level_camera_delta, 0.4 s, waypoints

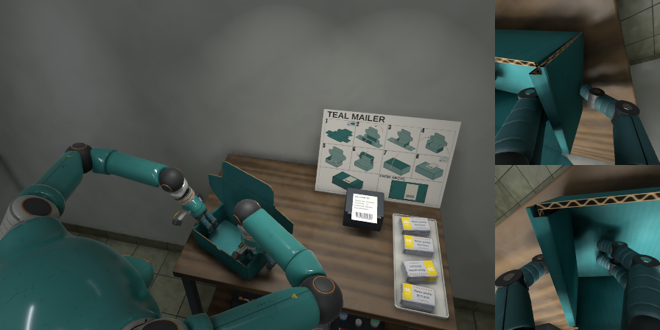R -15 969 680, 11 99 7, -74 3 68, 52, tips 0 -35 145, 12 34 146, -12 34 147. L -178 966 816, 36 93 1, -68 26 68, 3, tips 0 10 144, 12 -10 147, -12 -10 147. Base. Camera 1791, -4 65 76, 100 6 0

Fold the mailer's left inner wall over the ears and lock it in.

R500512499498501498511t500500500i500522502m500499500 L499497497510500493497t500480490i500518491m500518491 B500500500
